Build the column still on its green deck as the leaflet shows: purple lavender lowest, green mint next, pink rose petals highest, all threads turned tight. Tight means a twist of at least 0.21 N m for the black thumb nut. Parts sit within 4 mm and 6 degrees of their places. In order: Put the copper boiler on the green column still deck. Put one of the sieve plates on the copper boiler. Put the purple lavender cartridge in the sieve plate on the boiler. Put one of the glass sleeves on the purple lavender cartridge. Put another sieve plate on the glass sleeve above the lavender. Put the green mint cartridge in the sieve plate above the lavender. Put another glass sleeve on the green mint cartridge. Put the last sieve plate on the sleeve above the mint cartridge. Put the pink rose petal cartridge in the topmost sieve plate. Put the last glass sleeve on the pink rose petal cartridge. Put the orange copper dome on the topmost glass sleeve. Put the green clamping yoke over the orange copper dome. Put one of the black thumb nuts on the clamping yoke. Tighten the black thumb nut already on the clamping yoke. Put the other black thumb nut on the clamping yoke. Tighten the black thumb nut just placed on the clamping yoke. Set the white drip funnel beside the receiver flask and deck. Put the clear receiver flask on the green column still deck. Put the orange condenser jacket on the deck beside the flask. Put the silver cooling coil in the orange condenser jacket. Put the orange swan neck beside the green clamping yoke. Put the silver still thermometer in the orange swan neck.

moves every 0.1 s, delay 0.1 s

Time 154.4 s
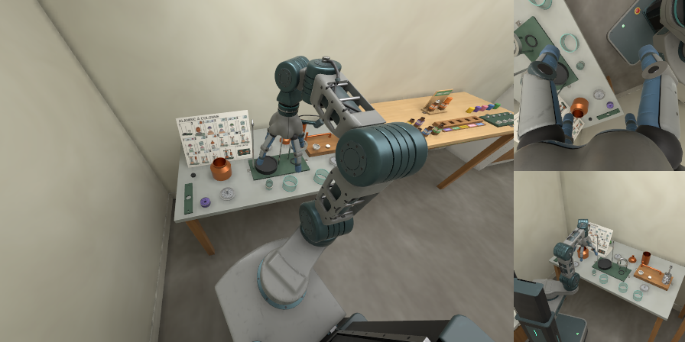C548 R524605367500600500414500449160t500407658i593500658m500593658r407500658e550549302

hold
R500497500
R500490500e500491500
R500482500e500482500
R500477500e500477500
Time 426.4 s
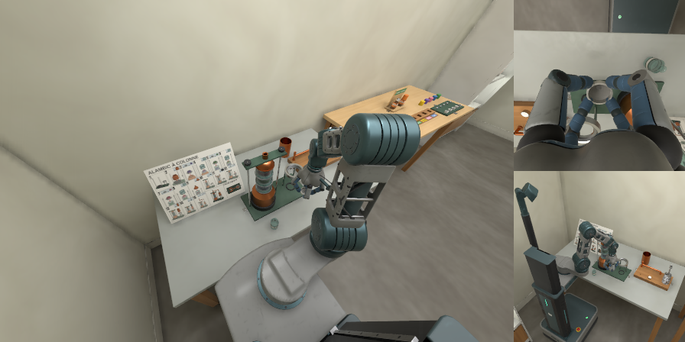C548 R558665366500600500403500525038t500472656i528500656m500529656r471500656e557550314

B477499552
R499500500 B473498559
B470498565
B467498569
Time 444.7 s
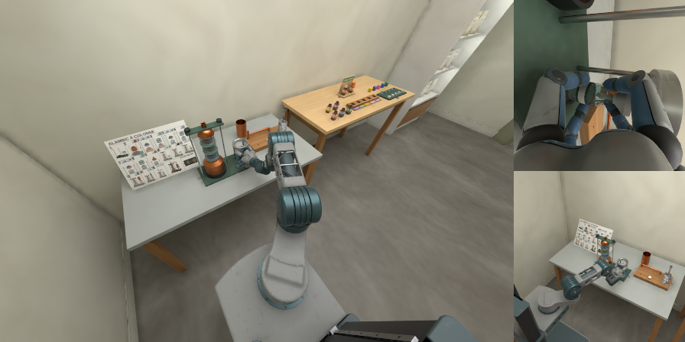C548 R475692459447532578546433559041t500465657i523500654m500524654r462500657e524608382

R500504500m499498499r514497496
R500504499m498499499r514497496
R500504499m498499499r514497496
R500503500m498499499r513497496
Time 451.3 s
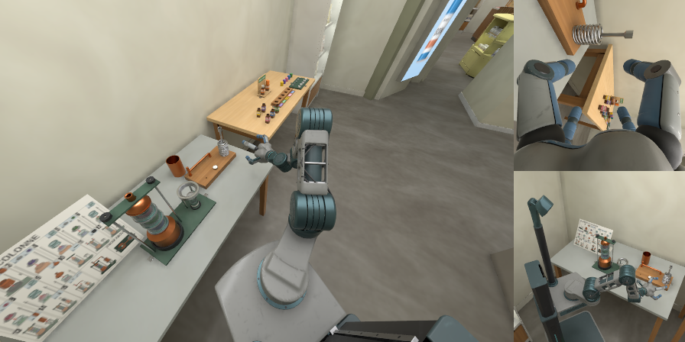C548 R496658436447532578546434559112t500435657i566500658m500565657r435500657e545575365

R498499498 B504500501
R499499499 B509500514
B517500527
B525501541
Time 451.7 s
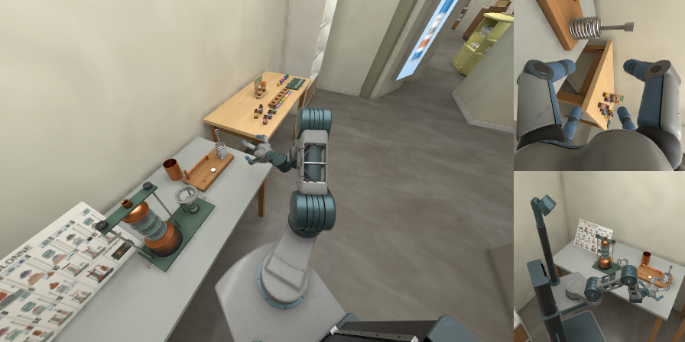C548 R495658436447532578546433559112t500435657i566500658m500565657r435500657e543575367

R498500500 B532501553
R497500500 B538502562
B542502569
B545503573
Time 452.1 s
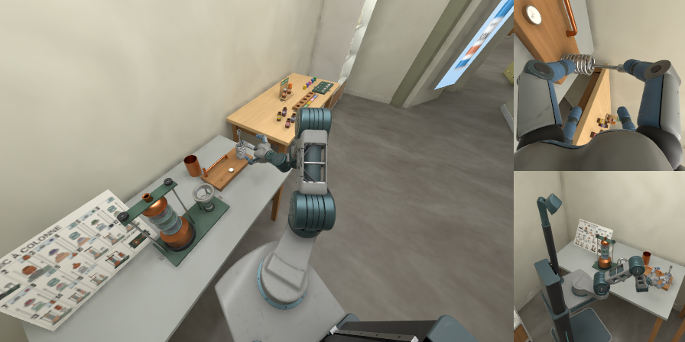C548 R495658436447532578546434559112t500435657i566500658m500565657r435500657e539575368

B546503574
R499500500 B545503573
B542503568
B538503561
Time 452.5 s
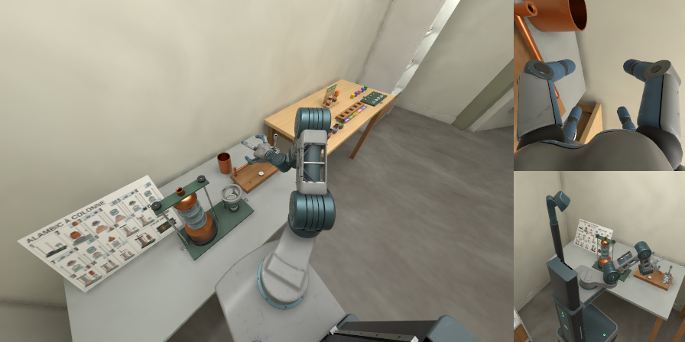C548 R495658436447532578546433559112t500435657i566500658m500565657r435500657e543575366

B533502551
B526502539
R502499499 B518501528
R502499499 B510501514
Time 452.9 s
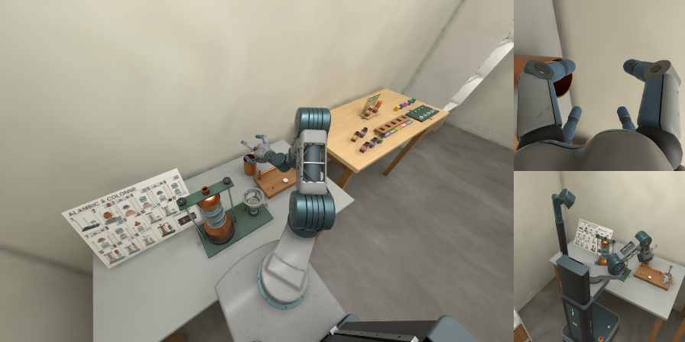C548 R495658436447533578546433559112t500435657i566500658m500565657r435500657e543575365

R503499500
hold
hold
hold
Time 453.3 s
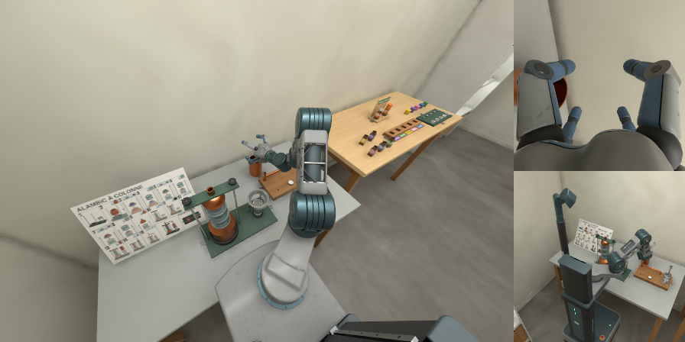C548 R495658436447532578546433559112t500435657i566500658m500565657r435500657e544575366

hold
hold
R497490502499498495500 B500500500
R495478506499496488500
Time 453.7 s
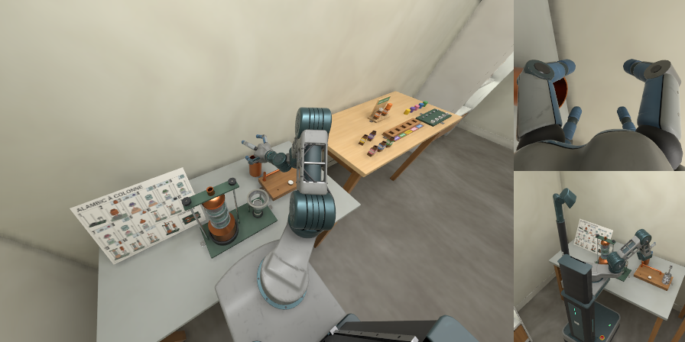C548 R495658436447532578546433559112t500435657i566500658m500565657r435500657e544575366

R492466509498494482500
R492459512496493478500
R495455514496491476500
R499454514496490476500
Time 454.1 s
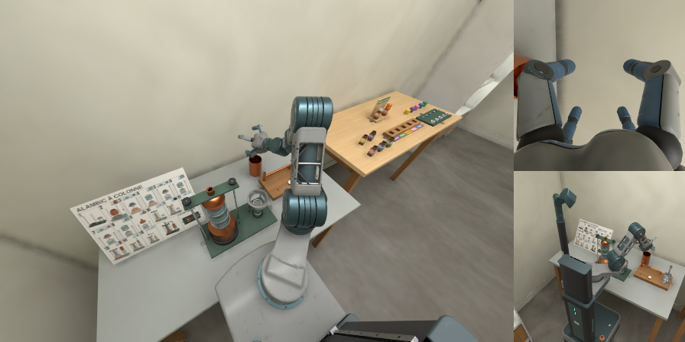C548 R492646439449547573524427564112t500435657i566500658m500565657r435500657e535559352

R506457512495490478500
R513462509495490480500
R521472505496490482500
R529482501496489483500
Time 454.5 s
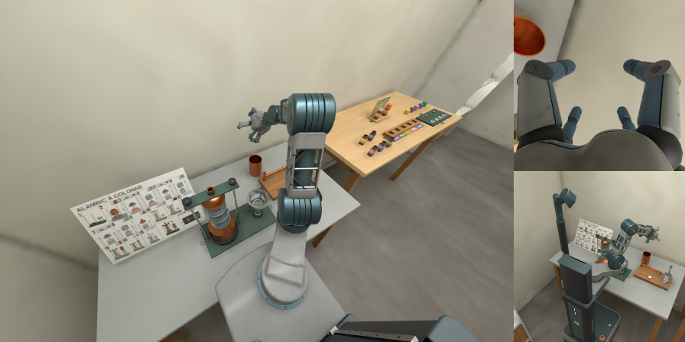C548 R495628444457566562490429569112t500435657i566500658m500565657r435500657e532553341

R534493497495488484500
R534504494494487484500
R529516493494487484500
R521525492494486485500
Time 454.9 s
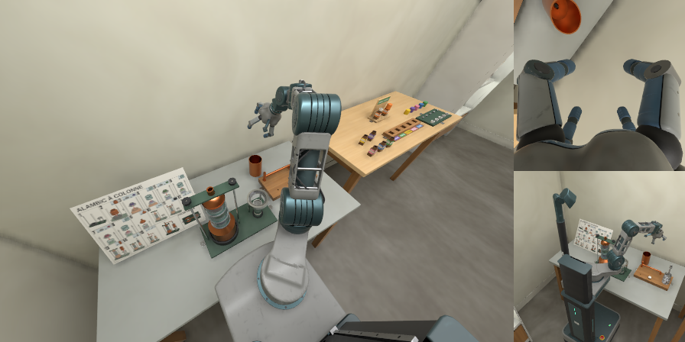C548 R508625442466580550461440570112t500435657i566500658m500565657r435500657e535554342

R509534492493485485500
R499540492492484485500
R489543494491483484500
R482543495491481484500
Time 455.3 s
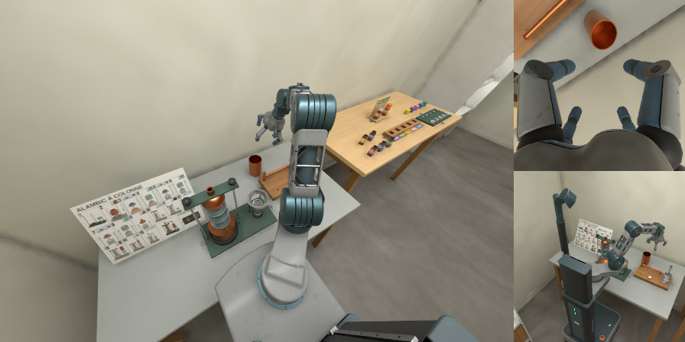C548 R514638439475591535435458563112t500435657i566500658m500565657r435500657e534557349

R478543496490480485500
R476542496489481486500
R476539497489482488500
R478535498490483490500
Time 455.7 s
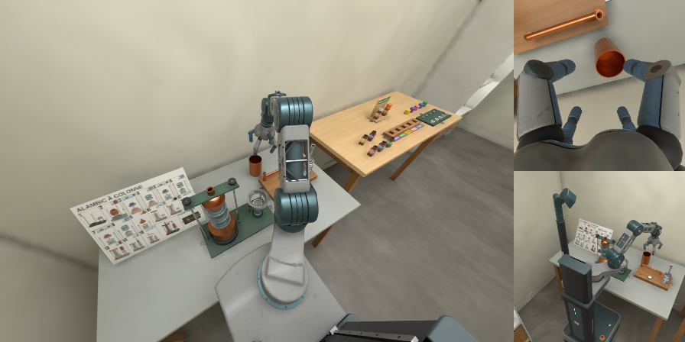C548 R506657436489598515412483545112t500435657i566500658m500565657r435500657e524565361

R483527499492486492500
R489519499494491495500
R494510499497496497500
hold
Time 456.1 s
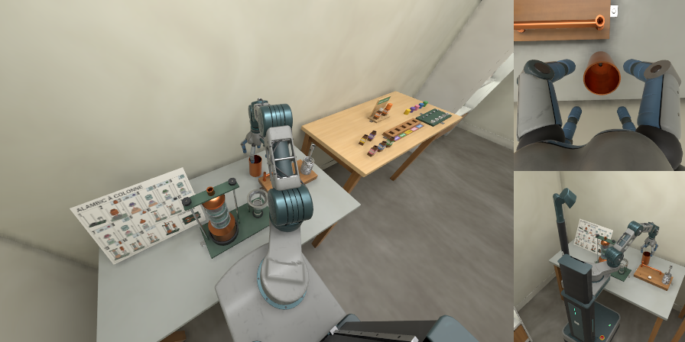C548 R499669435498600500404498526112t500435657i566500658m500565657r435500657e514575370

hold
hold
R501508497t500505500i495500500m500495500r505500500
R501517494
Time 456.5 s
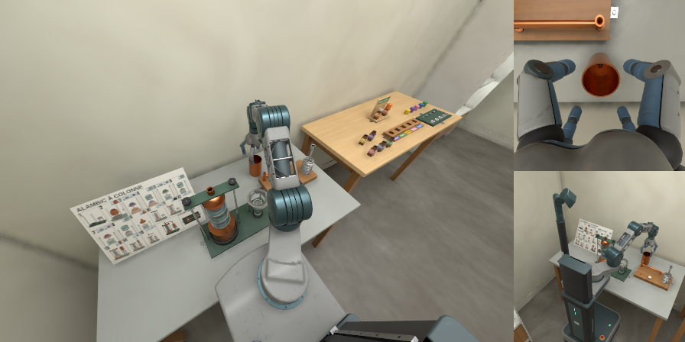C548 R498670435500600500403500526112t500435657i566500658m500565657r435500657e513576371

R500523495t500505500m500495500r505500500
R500525498t500503500i496500500m500496500r504500500
R500522499t500509499i487500499m500487499r513500499
R501516500t500501500i499500500m500499500r501500500
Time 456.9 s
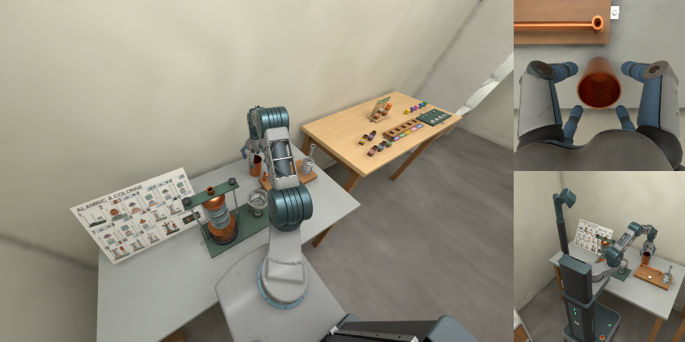C548 R499679433500600500403500526101t500440657i561500658m500560657r440500657e513578372

R500508500t500498500r498500500
hold
Rr497500500
hold
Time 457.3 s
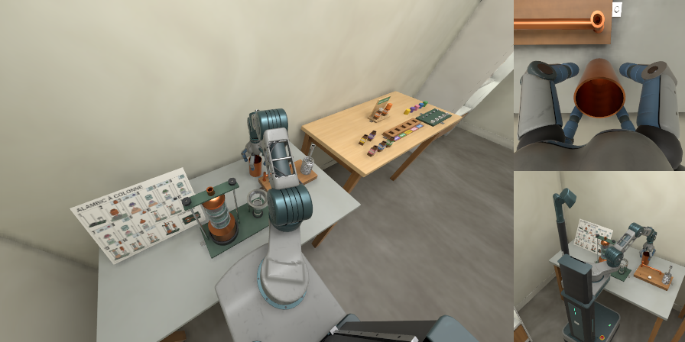C548 R499683433500600500403500526098t500441657i559500658m500558657r442500657e513580373

Rt500506500i494500500m500494500r506500500
Rt500512500i488500500m500488500r512500500
Rt500512500i488500500m500488500r512500500
Rt500501500i498500500m500498500r502500500
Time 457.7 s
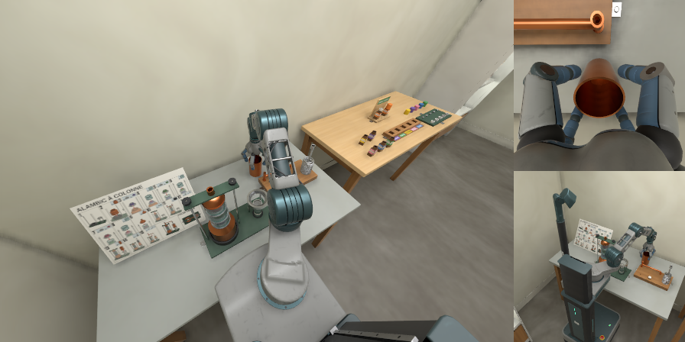C548 R499683433500600500403500526084t500449657i552500658m500552658r448500657e512580373

Rt500508498i486500497m500486497r514500497
Rt500520494i469500490m500469490r531500490
Rt500532489i454500480m500454480r546500480
Ri455500480m500455480r545500480
R500497500t500528491i458500482m500458482r543500482
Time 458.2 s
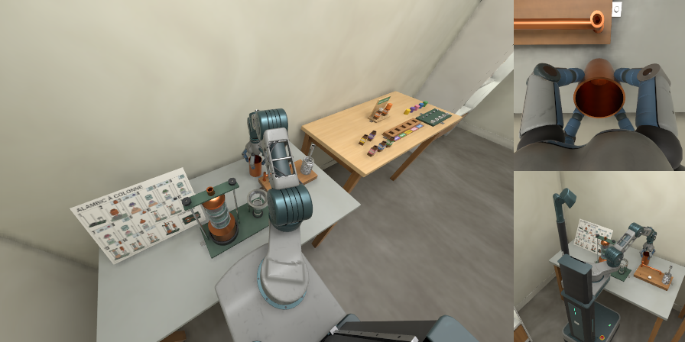C548 R499683433500600500403500526073t500454656i546500657m500546657r454500657e513580373

R500487499t500526492i460500484m500460484r540500484
R500474498t500525493i462500485m500462485r538500485
R500461493t500524493i464500486m500464486r537500486
R499453488t500523494i465500487r536500487
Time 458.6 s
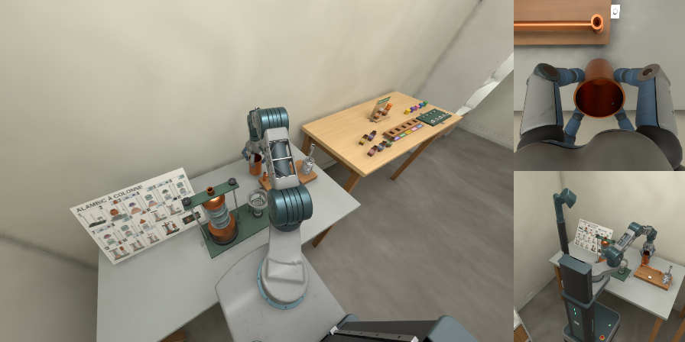C548 R499678433500600500403500526073t500454656i546500657m500546657r454500657e513577371

R499452482500499500500t500522494m500465487r535500487
R499453478i466500487m500466487e508473472
R500456474e510475470
R501459469i466500488m500466488r534500488
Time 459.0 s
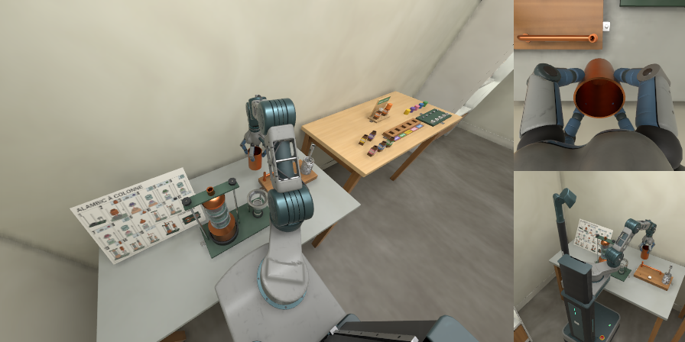C548 R498659426500600501403499525073t500454656i546500657m500546657r454500657e515566361

R501464464i467500488
R501469459t500521494m500467488
R503475455r533500488
R503481453
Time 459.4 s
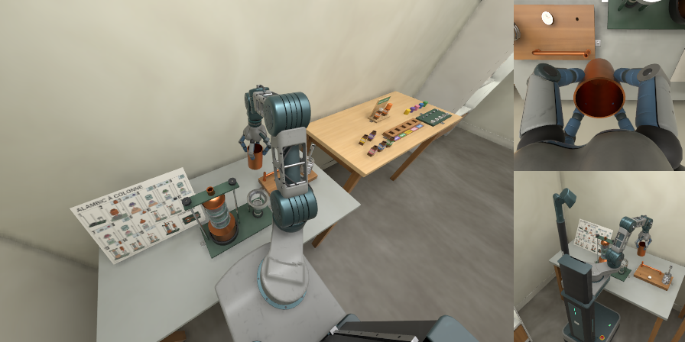C548 R499643411500600501403499525073t500454656i546500657m500546657r454500657e520555345

R503486451
R503490450
R504494449
R504497449
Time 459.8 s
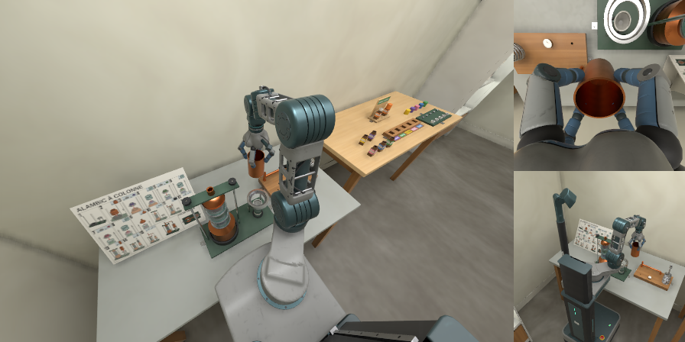C548 R500637390500600501403499525073t500454656i546500657m500546657r454500657e526549326

R504500450
R503502451
R503504457
R502506466
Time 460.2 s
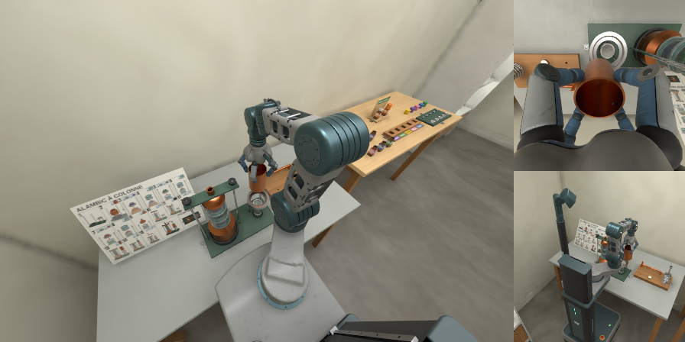C548 R502637369500600501403499525073t500454656i546500657m500546657r454500657e534549308

R501509479
R501510490
R500506496t500520495i468500489m500468489r532500489
hold
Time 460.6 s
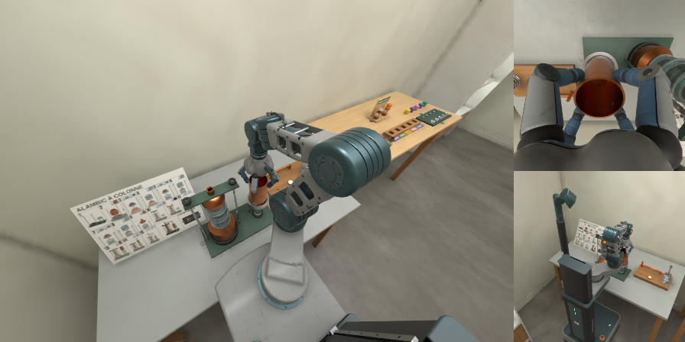C548 R502641359500600501403499525073t500454656i546500657m500546657r454500657e539551301

hold
hold
R500500500
R500502501e503498505
R499503501t500519495i469501489m500469489r531501489e503497507
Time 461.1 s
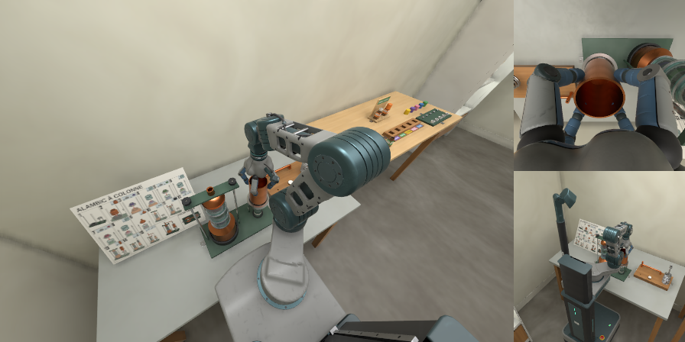C548 R502642359500600500403500525073t500454656i546500657m500546657r454500657e539551301

R499503501e502498506
R499503500e502499504
R500503500e502499504
R501503500e502499504
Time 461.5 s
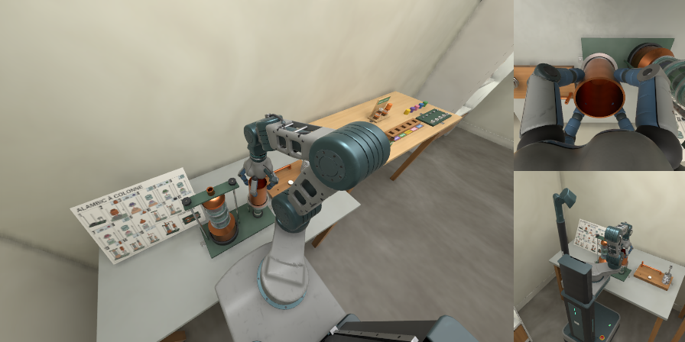C548 R502644359500600500403500525073t500454656i546500657m500546657r454500657e540550304

R500504500e502499504
R500504500e502499504
R500503500e502499504
R500503500e501499504
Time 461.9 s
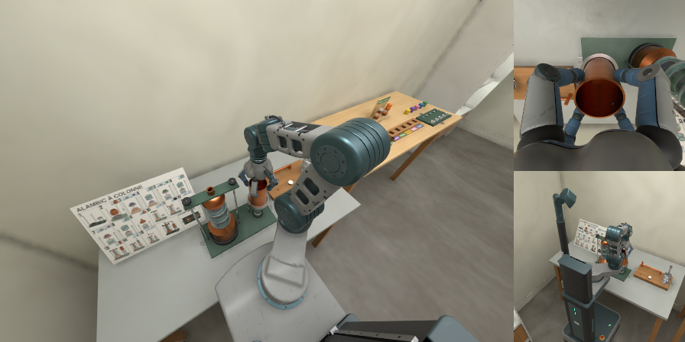C548 R502645359500600500403500525073t500454656i546500657m500546657r454500657e540550306

Re501499503
R500499500
hold
hold
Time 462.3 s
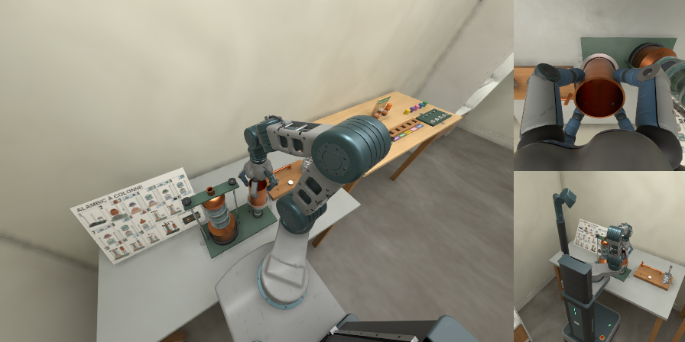C548 R502646359500600500403500525073t500454656i546500657m500546657r454500657e541549307

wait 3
Ri470501490m500470490r530501490
R500500500t500509498i485500496m500485496r515500496
Rt500499500i501500500m500501500r499500500
Rt500498500i502500500m500502500r498500500
Rt500496500i504500500m500504500r496500500
Rt500488500i512500500m500512500r488500500
Rt500478501i522500500m500522500r478500500
Rt500483501i517500500m500518500r482500500
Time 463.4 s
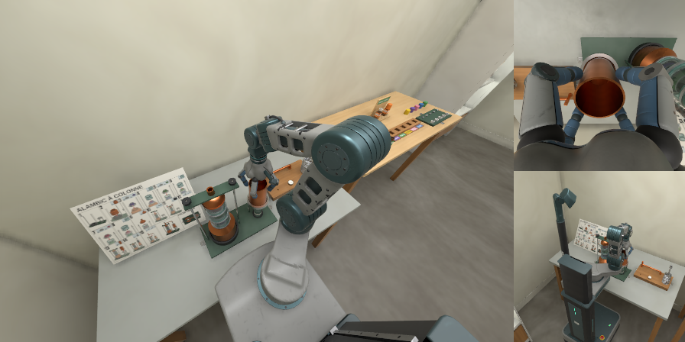C548 R502646359500600500403500525084t500448656i552500657m500551657r449500657e541549307

Rt500492500i510500500r490500500
Rt500499500m500503500
hold
hold
R500488500t500508500i492500500m500492500r508500500
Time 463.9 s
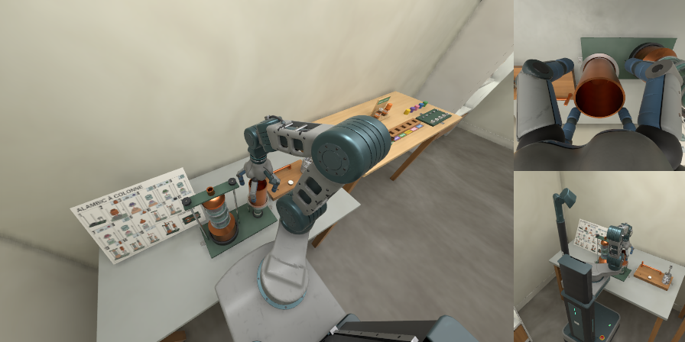C548 R502646359500600500403500525118t500432657i568500657m500568657r432500657e541549307

R501476500t500513500i488500500m500487500r513500500e510501494
R502475502t500513500i488500500m500487500r513500500
R506480505t500512500i488500500m500488500r512500500
R514485515t500512500i488500500m500488500r512500500
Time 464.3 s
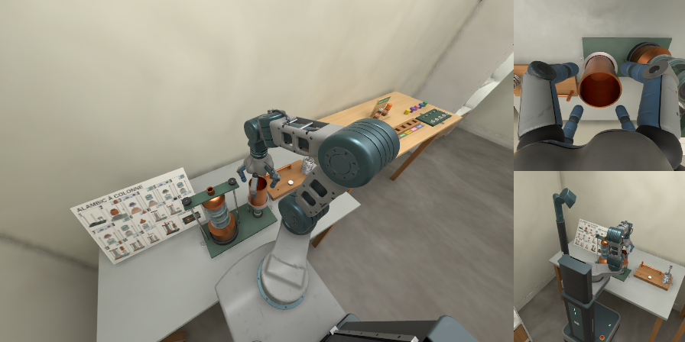C548 R502638359499600500403499525096t500443657i558500657m500558657r442500657e544550305

R524487524t500512500i488500500m500488500r512500500
R532488531t500512500i488500500m500488500r512500500
R535488535t500505500i489500500m500490500r510500500
R536489536t500505500i495500500m500495500r505500500
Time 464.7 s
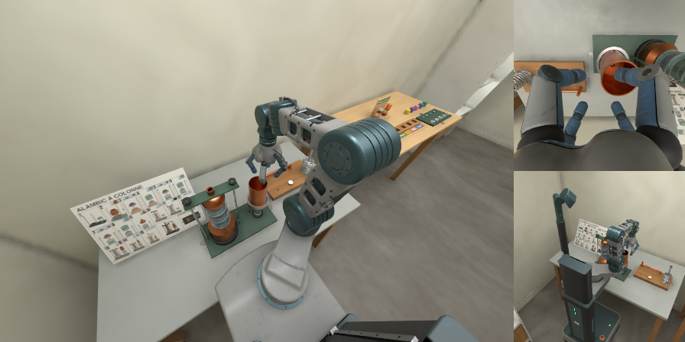C548 R512632369499600500403499525068t500458657i545500657m500544657r456500657e543549306

R537490537t500501500i499500500m500499500r501500500
R537490537t500506499i493500498m500493498r507500498
R537492537t500501500i499500500m500499500r501500500
R537498536t500505499i492500498m500492498r508500498
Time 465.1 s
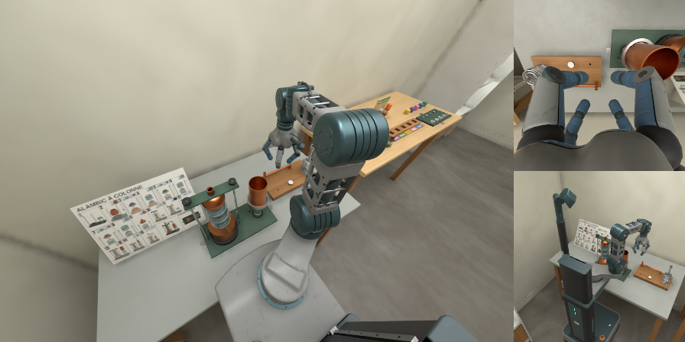C548 R528627384499600499403499525057t500463657i539500657m500539657r462500657e542548315

R537504536t500498501i501500501m500501501r498500501
R538508535r498500501
R538509535
R539509535t500499500
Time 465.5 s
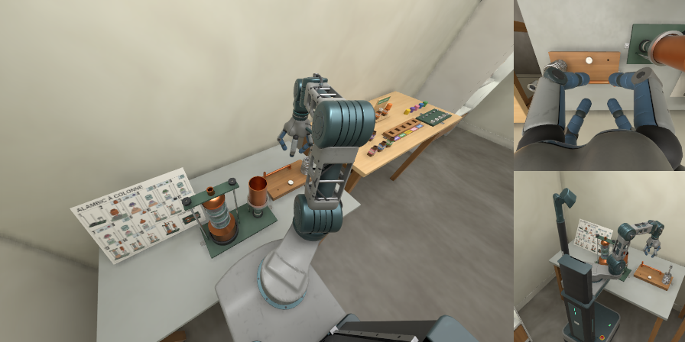C548 R544628399499600499403499525053t500463658i536500657m500536657r464500657e545551329

R539509536
R538509536
R537509536
R536509535
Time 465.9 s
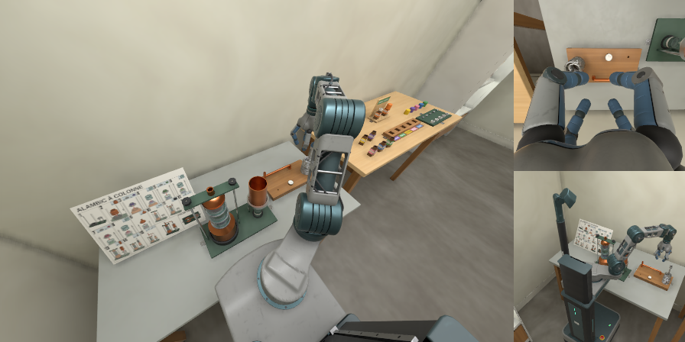C548 R561632414499600499403499525055t500463658i537500658m500537657r463500657e550558344

R534510532
R526510525
R517509518
R508505510
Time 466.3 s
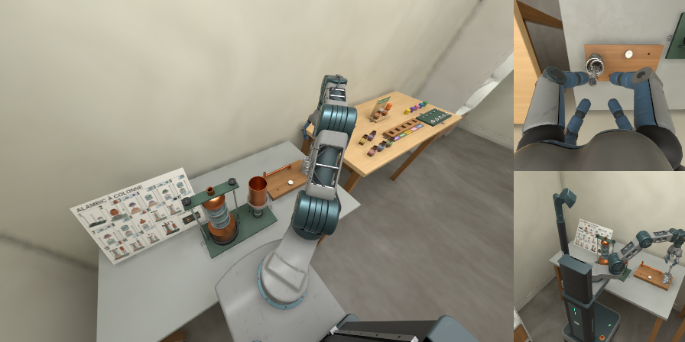C548 R576636427499600499403499525055t500463658i537500658m500537657r463500657e557570358

R501502504
hold
hold
hold
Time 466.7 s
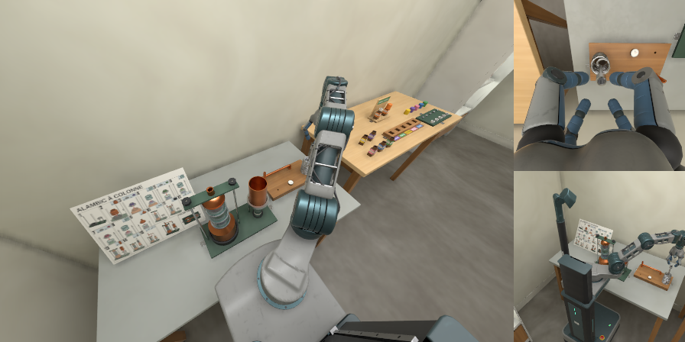C548 R578637430499600500403500525055t500463658i537500658m500537657r463500657e558572361

R500500500
R500507499t500505500i495500500m500495500r505500500
R499520497
R498528497t500505500r505500500
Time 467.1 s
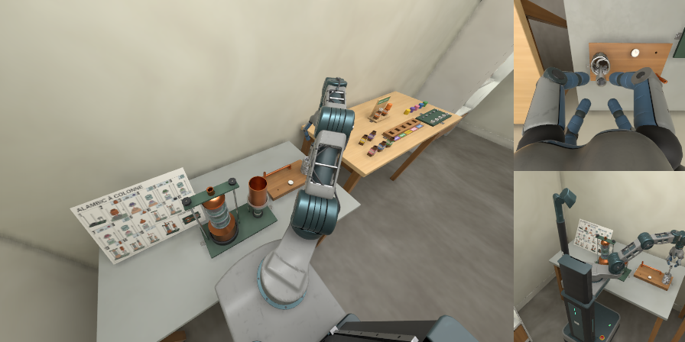C548 R578641429500600500403500525049t500466658i534500658m500534657r466500657e558572360

R498528498t500506498i490500497m500491497r510500497
R499520499t500501500i499500500m500499500r501500500
hold
R500501500
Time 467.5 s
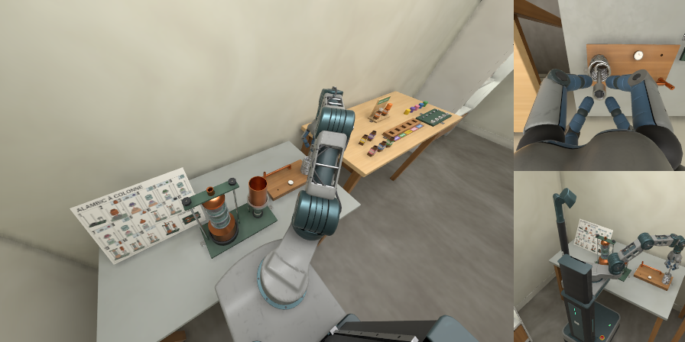C548 R577650429500600500403500525041t500470657i529500657m500529656r471500656e558572360

hold
R500500500
Rt500512500i488500500m500489500r511500500
hold
Rt500513500i488500500m500488500r512500500
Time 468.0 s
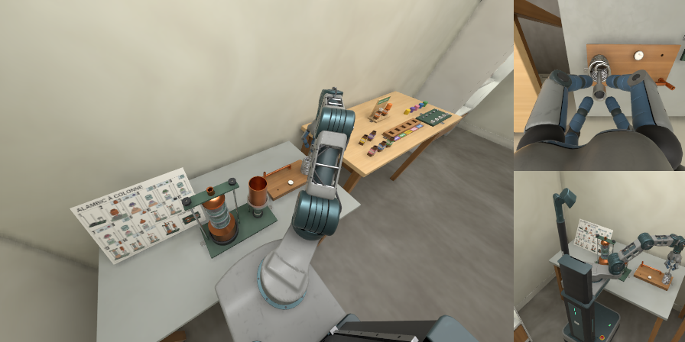C548 R577650429500600500403500525028t500477658i524500658m500524657r476500658e558572360

Rt500506500i495500500m500495500r505500500
Rt500501500m500495500r505500500
Rt500505497i492500497m500493497r507500497
Rt500514492i479500489m500480489r519500489
Rt500521488i470500481m500471481r529500482
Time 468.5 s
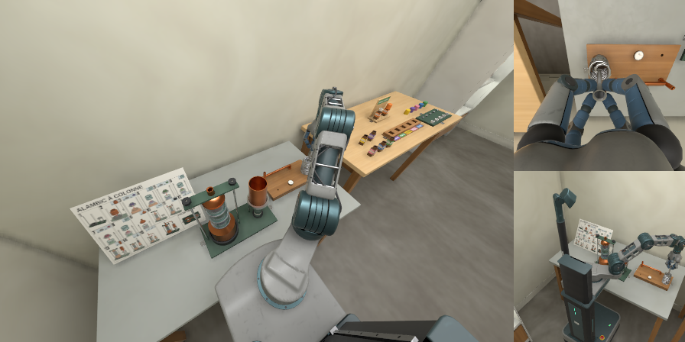C548 R577650429500600500403500525019t500481658i519500658m500519658r481500658e558572360

R500492500i470500481r528500482
R500478500500500499500t500521488i469500480m500470480r529500481
R498463497t500522487i468500478m500468479r531500479
R494453492i467500478
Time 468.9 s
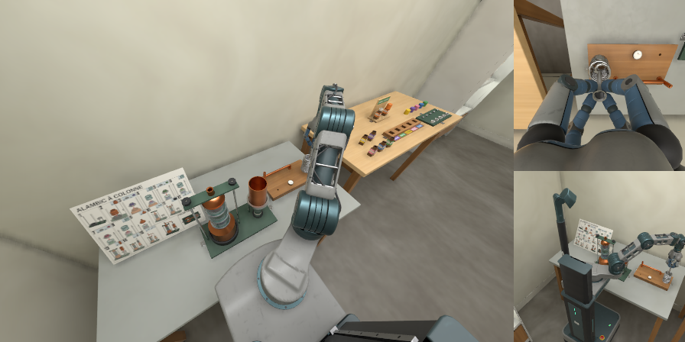C548 R577644428500600500403500525017t500483657i518500657m500518657r482500657e557572360

R491448487m500468478
R487448483i467500477m500467478r532500479e495486482
R484451480e502489480
R482452478e500488480
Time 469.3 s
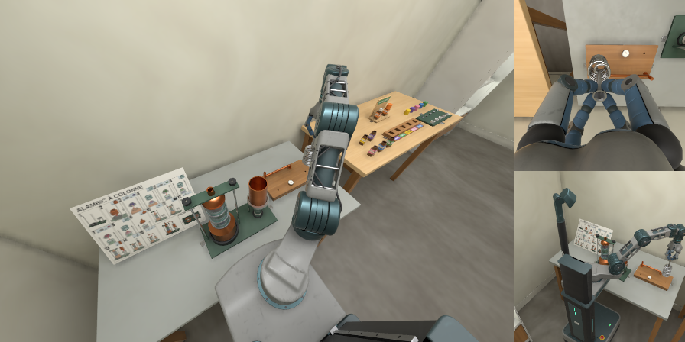C548 R573623423500600501403500525017t500483657i518500657m500518657r482500657e555565354

R479455476e493485480
R473460474e486483478
R467465471e484483474
R465469468
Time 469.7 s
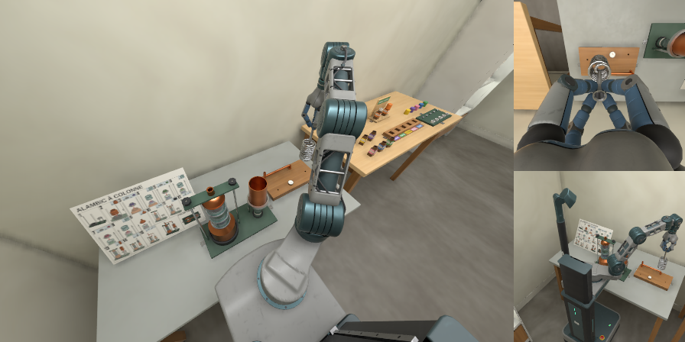C548 R563604412501600501403501525017t500483657i518500657m500518657r482500657e552559344

R464474467
R462478466
R460481465
R459482465
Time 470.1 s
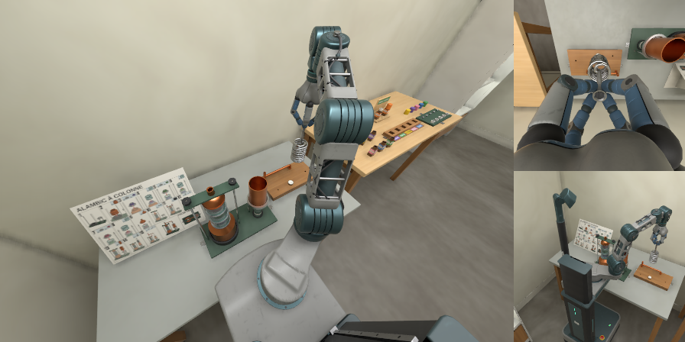C548 R547594398501600501403501525017t500483657i518500657m500518657r482500657e546552331

R459484465
R459485465
R459486464i466500477m500467477r532500478
R459487464
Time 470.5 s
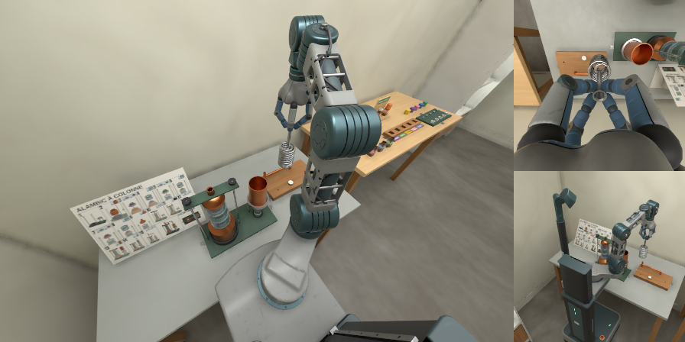C548 R530587383501600501403501525017t500483657i518500657m500518657r482500657e541549318

R458489464e499500481
R458490464
R461491466
R464493469
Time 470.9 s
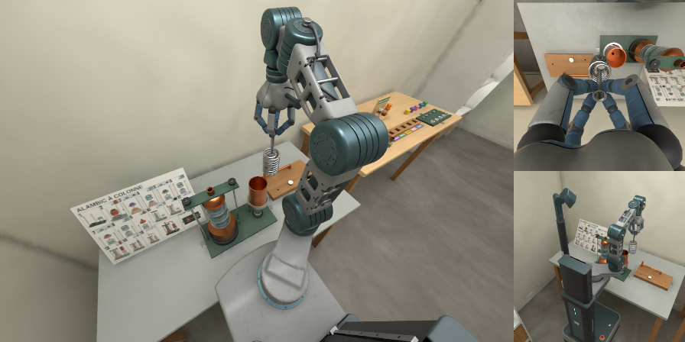C548 R512583368501600501403501525017t500483657i518500657m500518657r482500657e540549309

R471499476
R482506485
R491514492
R497520497
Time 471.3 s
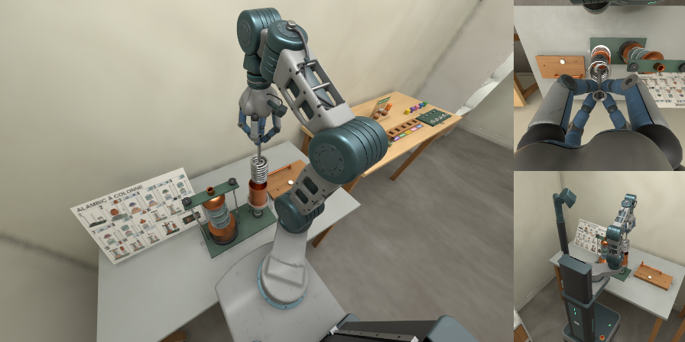C548 R502583359501600501403501525017t500483657i518500657m500518657r482500657e540550306

R499517499
R500508500
hold
hold
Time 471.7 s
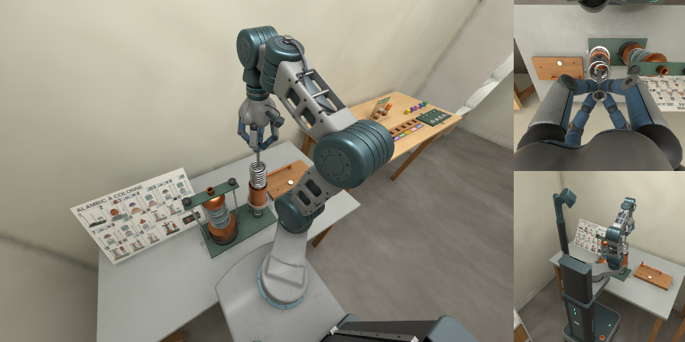C548 R502589359500600500403500525017t500483657i518500657m500518657r482500657e541550304

hold
R499501500
R499503500
R500505499
R500505499i466499476m501466476
